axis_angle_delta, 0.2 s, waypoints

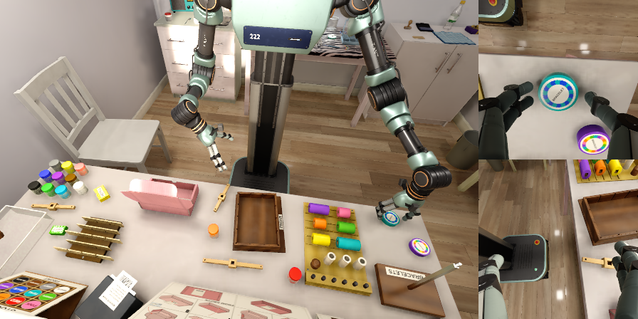R 351 -136 137, 0 64 -77, 100 -1 0, 126, tips 0 -85 139, 12 84 140, -12 84 141. L 463 516 29, 0 0 -100, 0 100 0, 74, tips 0 47 146, 12 -44 147, -12 -44 147. Base. Camera 983 11 817, -66 -10 -74, -16 99 1

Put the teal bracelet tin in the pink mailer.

right position: 0.0 0.0 0.0; thumb: 0.0 0.0 0.0; index: 0.0 0.0 0.0; middle: 0.0 0.0 0.0
left position: 0.1 0.0 -1.0; rotation: 0.75 -0.65 0.14 0.1; gripper: 6.8; thumb: 0.0 -0.4 0.0; index: 0.0 0.3 0.0; middle: 0.0 0.3 0.0
base: 0.0 0.0 0.0
